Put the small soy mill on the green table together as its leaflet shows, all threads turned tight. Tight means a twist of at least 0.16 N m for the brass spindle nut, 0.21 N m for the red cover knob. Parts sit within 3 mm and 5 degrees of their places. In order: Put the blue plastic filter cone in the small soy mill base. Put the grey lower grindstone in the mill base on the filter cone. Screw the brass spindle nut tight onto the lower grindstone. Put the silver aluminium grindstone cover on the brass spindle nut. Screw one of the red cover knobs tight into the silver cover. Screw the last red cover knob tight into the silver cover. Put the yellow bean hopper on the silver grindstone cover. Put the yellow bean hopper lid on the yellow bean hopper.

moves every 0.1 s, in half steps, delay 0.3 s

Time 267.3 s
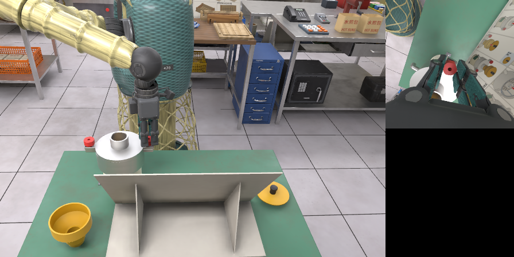C534 R473633433500600500509500400027e366544475

R503498501498610501500e522460518
R503498501498610501500
R503498501498610501500e529454520
R503498501499610503500
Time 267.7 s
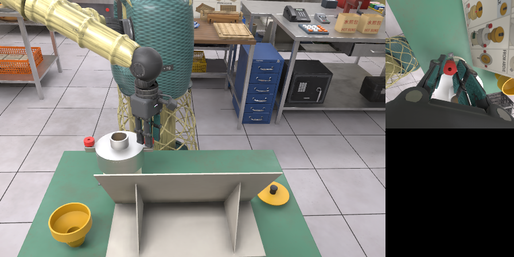C534 R473633433500600500434500425027e370536479

R503498501499612503500e539450524
R503498501499614503500
R503498501500616500500e549446531
R503498501501614502500e554446534
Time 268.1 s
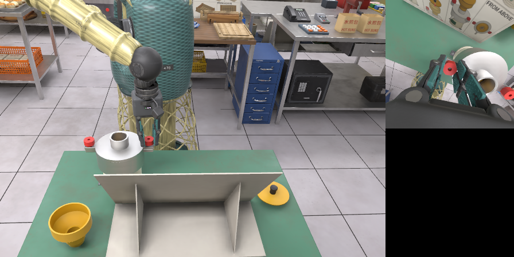C534 R473633433500600500400500498027e376526483

R503498501499616503500e561446536
R501498502499608503500
R501498502501568502500
hold
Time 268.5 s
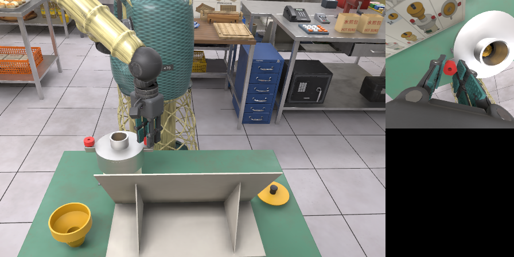C534 R473633433501600500434500575027e388514490

R501498502500502500500
hold
hold
R501498502500500500510
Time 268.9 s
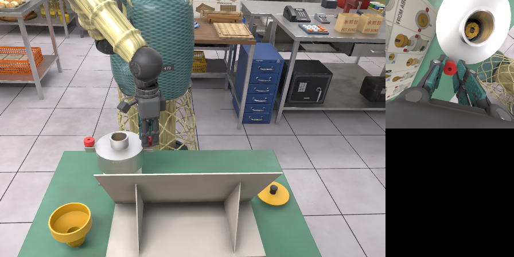C534 R473633433500600500469500595027e394510494

R501498502500500500509
hold
hold
R502500499500490500500
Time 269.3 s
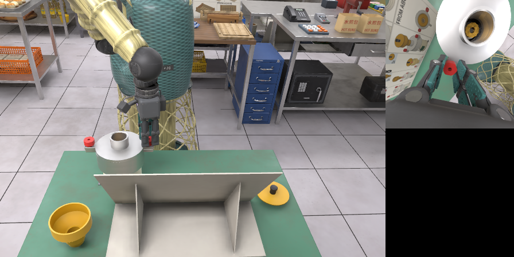C534 R473633433500600500470500595036e393510494

R502500499500450500500e469526480
R500500500500410500500e444546467
R497502499500390500500
R500502500502386499500e445556465
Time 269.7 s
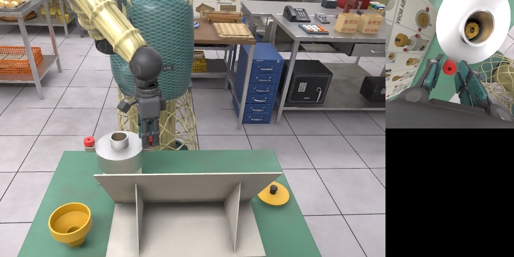C534 R474633433500600500462500593036e391512492

R503500501502384499500e447558464
R500500500500386500500e453554469
R500500500500388500500
R501500502500390500500e466550477
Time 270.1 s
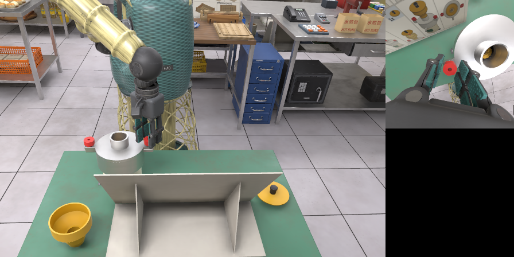C534 R474633433500600500407500536036e379524484

R503500501502390499500
R500500500502390499500e473546479
R500500500500392500500
R502500499500394500500e478540482
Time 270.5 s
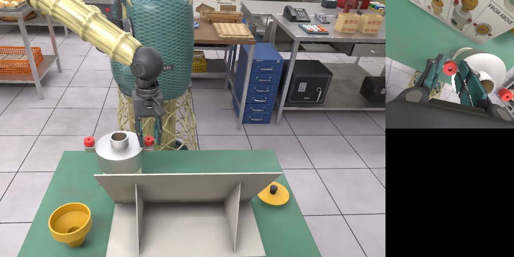C534 R473633433500600500411500454036e371534479

R503500501502394499500
R500502500502396499500e483538484
R500500500500396500500
R501500502500396500500e486534488
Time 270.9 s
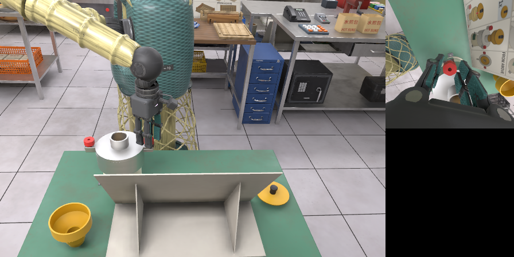C534 R473633433500600500473500404036e366543475

R503498501500396500500
R500500500500394500500e488534489
R500500500502394499500
R500500500502396499500e491528490
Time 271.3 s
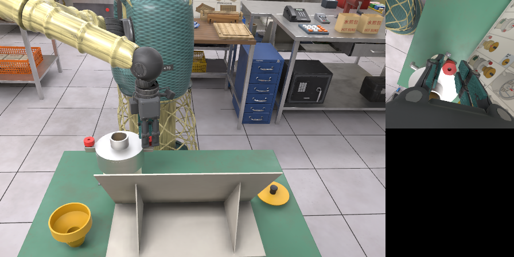C534 R473633433500600500548500413036e363550473

R502500499500396500500e491528490
R501500502500396500500
R501500502502394499500e493526492
R502498499502396499500
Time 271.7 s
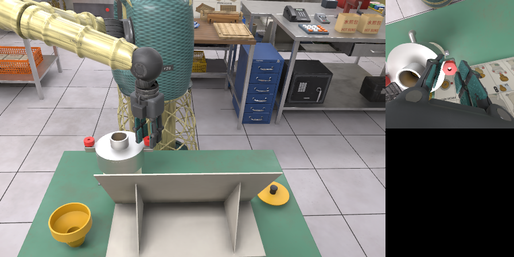C534 R473633433500600500596500473036e361556471

R502500499500396500500e493526492
R501500502500416500500
R499500503500456500500
hold
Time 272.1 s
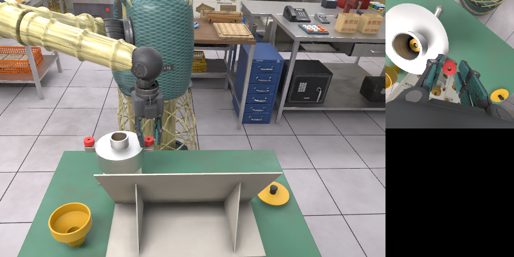C534 R473633433500600500587500549036e360561469

hold
R502500499
hold
hold
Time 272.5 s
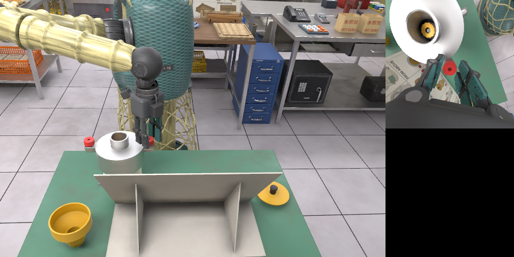C534 R473633433500600500569500573036e360562469

hold
R500500500
hold
hold
hold
R503500501500500500464
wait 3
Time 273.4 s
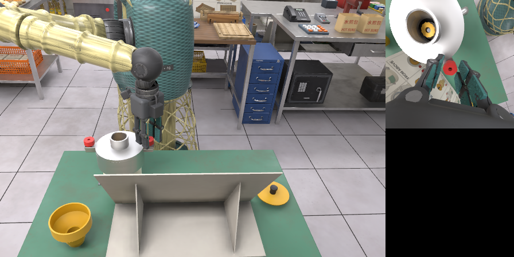C534 R473633433500600500569500572036e360562469

R500498500500520500500
R500498500500560500500e501490504
R500500500500592500500
R501500502500604500500e504478507
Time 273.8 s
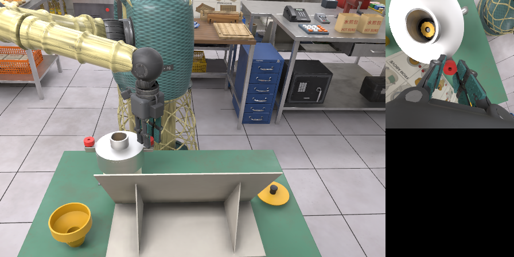C534 R473633433500600500570500571027e360562469

R501500502500606500500
R501498502500604500500e507474508
R503498501498604501500e508478506
R503498501498606501500
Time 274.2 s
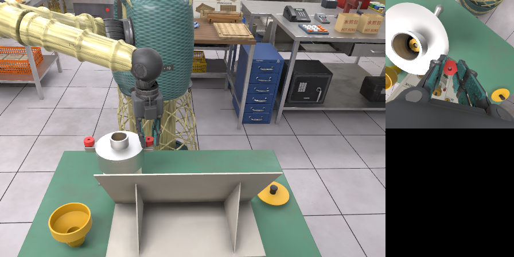C534 R473633433500600500599500512027e361557470

R503498501500606500500e511472509
R503498501500604500500
R504498501500604500500e513472509
R504498501501604502500
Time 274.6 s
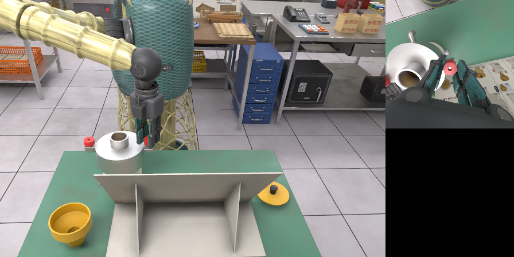C534 R473633433500600500578500437027e362552472

R504498501498606501500e516468512
R504498501498604501500
R504498499498604501500e517466514
R504498499498604501500
